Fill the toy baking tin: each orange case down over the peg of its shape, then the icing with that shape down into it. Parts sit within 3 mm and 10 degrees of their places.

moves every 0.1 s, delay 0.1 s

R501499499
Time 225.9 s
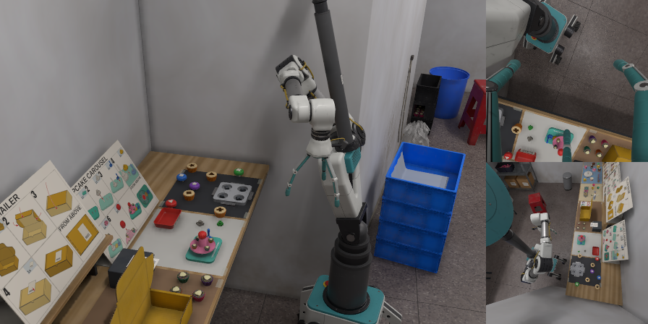C529 R562745633500600500461500408175t500404700i583548700m417548700e546672721

R501498499
R502494499e490506498
R503489499500500501500e486507496
R503483498e485503495
R502478498e489497496
R502472498e493492496
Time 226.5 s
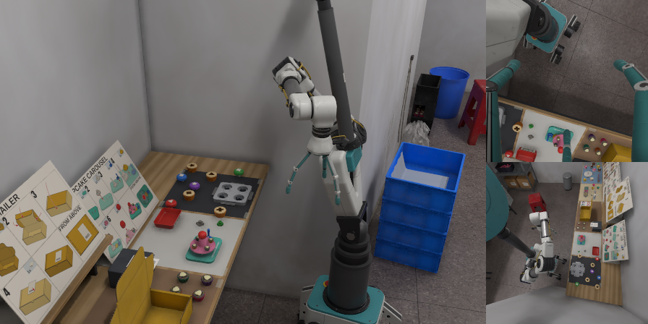C529 R563741633500600500461500408175t500404700i583548700m417548700e543673720

R501468499e495491496
R501469500501500500500e497489497
R501472500e499487498
R501475500e500486499
R501476499e500486500
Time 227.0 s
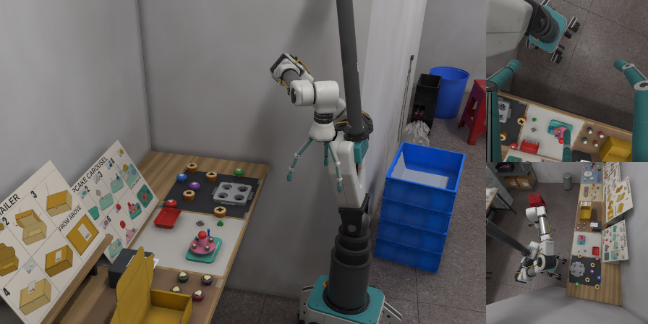C529 R563729633500600500461500408175t500404700i583548700m417548700e541668718

R500477499e500485500
R500475499e500484500
R501473500e501483500
R501475500e500483501
R500475500e500483501
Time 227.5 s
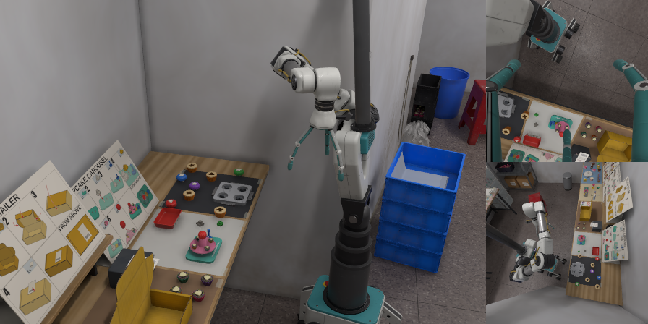C529 R563718633500600500461500408175t500404700i583548700m417548700e542661717

R500474499e500482500
R501473499e501481500
R501474500e500482500
R501473500e500482500
R500473500e500482500
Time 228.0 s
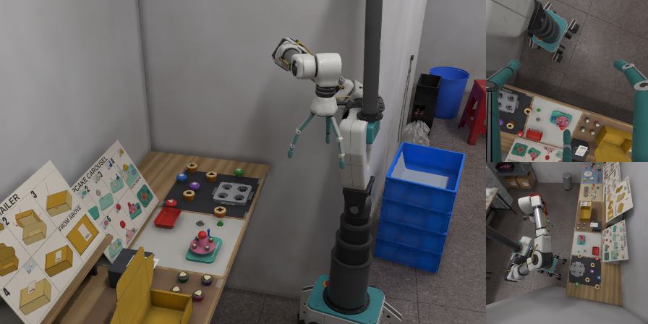C529 R563708633500600500461500408175t500404700i583548700m417548700e542653717

R500475499500500500500e500482500
R500475500e499483500
R501475500e499483500
R501475500e498483500
R500474499500500500500e498483499
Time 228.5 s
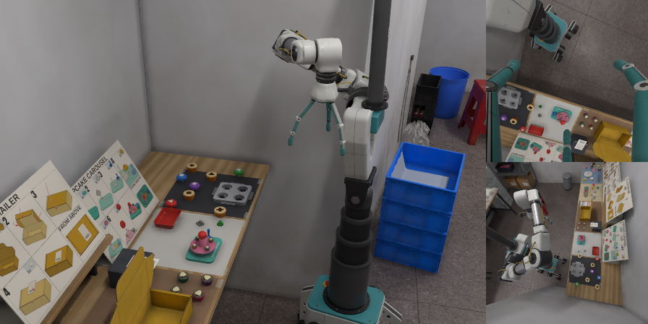C529 R562696633500600500461500408175t500404700i583548700m417548700e542646717

R500475499e497484499
R500477500e496485499
R501483500e495489499
R501488500e495496499
R501494499500500500500
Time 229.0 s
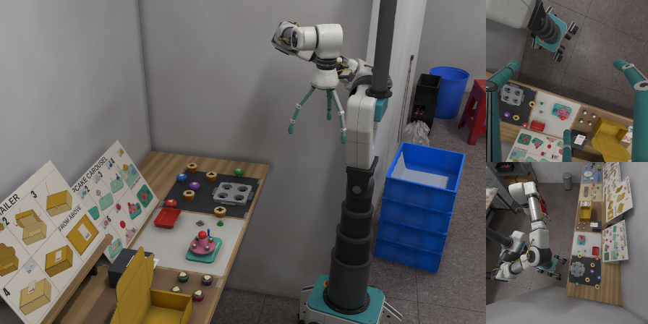C529 R562686633500600500461500408175t500404700i583548700m417548700e541639716

hold
hold
hold
hold
B499504500
B497513500
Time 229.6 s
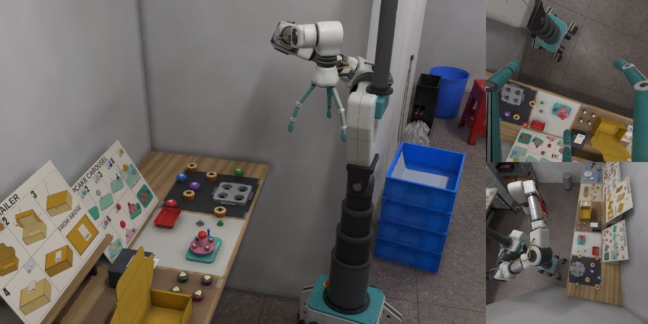C529 R562685633500600500461500408175t500404700i583548700m417548700e540639715

B494525500
B492536500
B490545500
R498501492 B487552500
B486557500
